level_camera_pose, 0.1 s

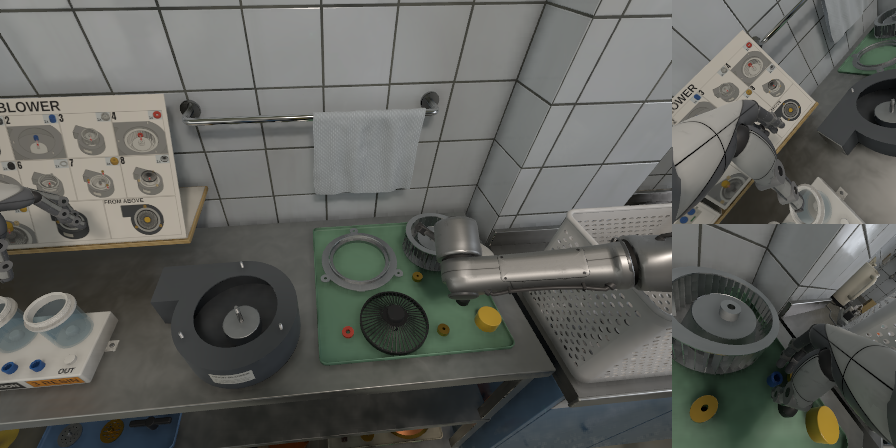R 304 624 471, 0 100 -1, 85 1 53, 30, tips 15 28 134, 25 74 135, 6 74 135, -11 43 72. L -480 386 353, 0 100 1, -26 0 -97, 104, tips 9 10 133, 25 -112 135, 6 -113 135, -11 -113 131. Base. Camera 663, 0 69 73, 100 0 0
R576656368500600499585501553030t500500500i500500500m500500500r500500500 L380596338500600501474500403104t500500500i500500500m500500500r500500500 B500500500

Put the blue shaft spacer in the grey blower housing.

R576659368500600500585500553031
